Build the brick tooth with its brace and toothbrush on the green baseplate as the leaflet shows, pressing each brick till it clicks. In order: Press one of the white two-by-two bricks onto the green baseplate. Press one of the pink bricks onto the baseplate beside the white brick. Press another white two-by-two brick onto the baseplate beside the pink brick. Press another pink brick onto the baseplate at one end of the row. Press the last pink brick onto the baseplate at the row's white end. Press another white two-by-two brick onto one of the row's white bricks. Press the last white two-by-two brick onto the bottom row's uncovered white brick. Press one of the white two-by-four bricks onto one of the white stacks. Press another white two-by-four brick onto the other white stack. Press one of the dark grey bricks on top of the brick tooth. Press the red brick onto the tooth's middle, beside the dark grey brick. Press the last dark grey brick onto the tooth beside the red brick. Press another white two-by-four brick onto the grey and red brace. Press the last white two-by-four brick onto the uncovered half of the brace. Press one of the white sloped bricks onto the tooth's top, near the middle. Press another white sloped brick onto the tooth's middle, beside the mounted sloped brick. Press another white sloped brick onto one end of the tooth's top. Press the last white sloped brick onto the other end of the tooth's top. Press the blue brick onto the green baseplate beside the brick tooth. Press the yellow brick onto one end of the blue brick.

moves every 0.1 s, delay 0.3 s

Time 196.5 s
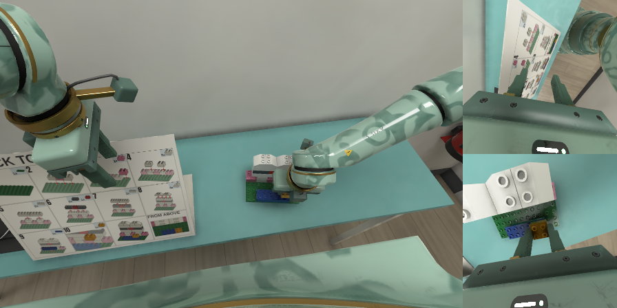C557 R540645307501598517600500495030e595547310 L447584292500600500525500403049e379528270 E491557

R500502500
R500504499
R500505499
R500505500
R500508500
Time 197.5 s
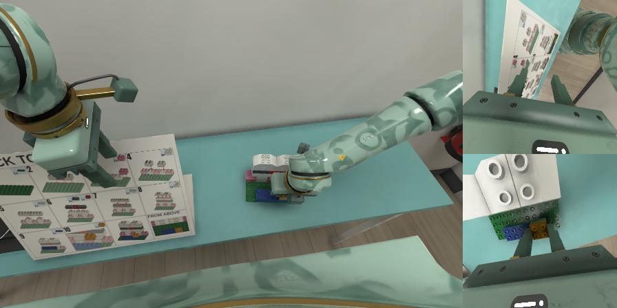C557 R539648308501598518600500496030e594549310 L447584292500600500525500403049e378528270 E491557

hold
R500501500
hold
hold
R500501499500500500518
hold
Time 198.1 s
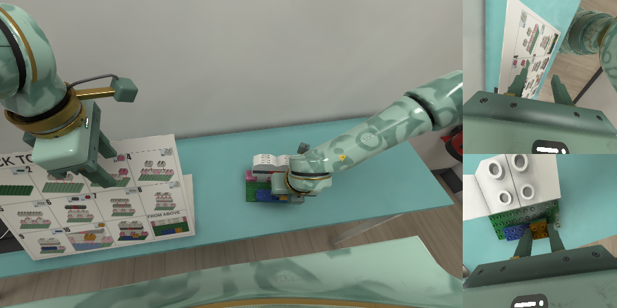C557 R539648307501598518600499496030e594549310 L447584292500600500525500403049e379528270 E491557

hold
R500500500
R500493500
R500480500
R508473494498500500500
R523476484496500500500e535490480
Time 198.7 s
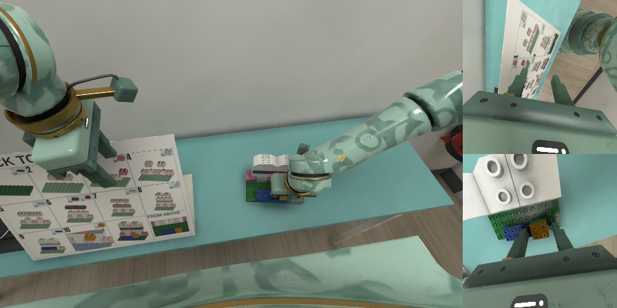C557 R539648307501598517600499496048e594549310 L447584292500600500525500403049e379528270 E491557

R536485475494500501500e552501464
R542493471493500501500e556508453
R543500469493500500500e551510448
R543504469493500500500e545509443
R537508474494500500500e533504452
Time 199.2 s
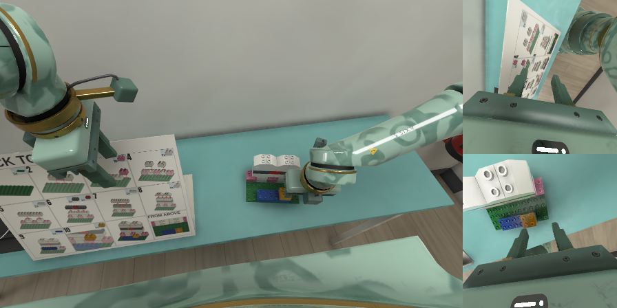C557 R548638302500599513600500496048e608544302 L447584292500600500525500403049e379528270 E491557

R529511481495500500500e520503465
R517510488e510502481
R508505494498500499500e504502492
hold
hold
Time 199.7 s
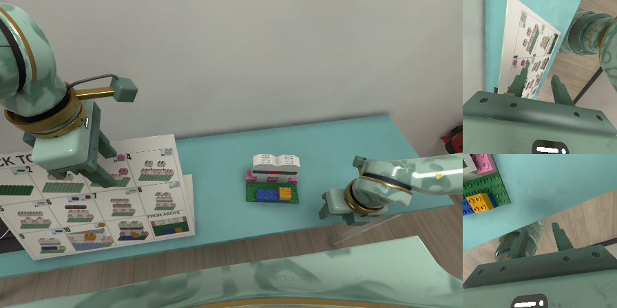C557 R568641287499600501600501497048e629548275 L447584292500600500525500403049e378528270 E491557

hold
hold
hold
hold
hold
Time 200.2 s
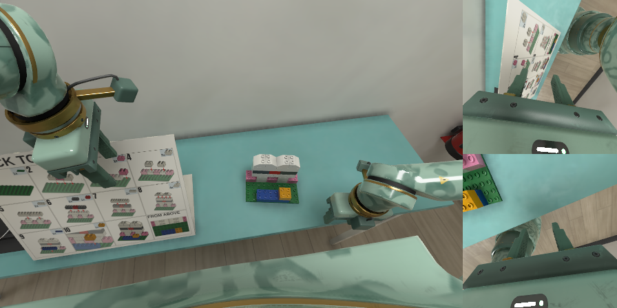C557 R569642286500600500600500497048e629548275 L447584292500600500525500403049e378528270 E491557

hold
hold
hold
hold
hold
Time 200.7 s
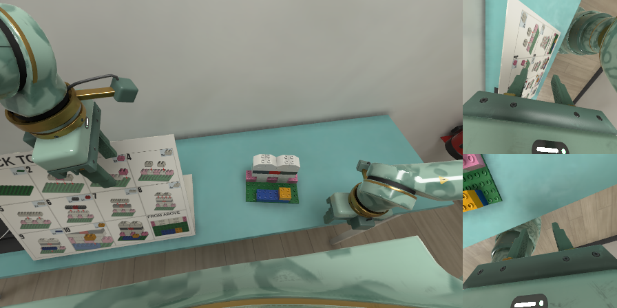C557 R569642286500600500600500497048e629548275 L447584292500600500525500403049e378528270 E491557

done
